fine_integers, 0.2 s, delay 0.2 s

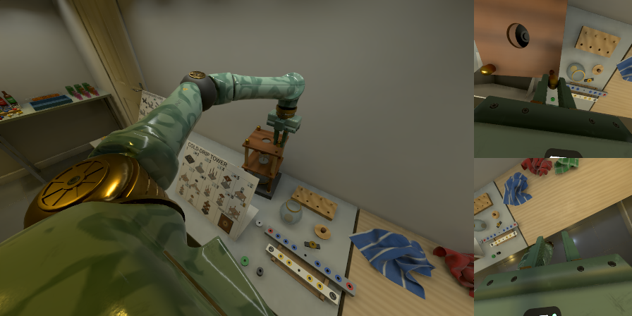R 335 -395 502, 38 0 -92, 0 -100 0, 34. L 545 367 340, 0 0 -100, 25 -97 0, 19. Base. Head 51 40. Camera 85 66 703, 48 59 -65, 78 -63 0
33543,-39527,50161,30804,-69,6128,3368,54488,36736,33955,31167,3948,-4,1916,0,0,0,8926,7026

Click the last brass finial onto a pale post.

33520,-39557,50158,30803,-68,6132,3368,54401,36898,32540,31170,3949,8,0,4,-3,1,8921,7027
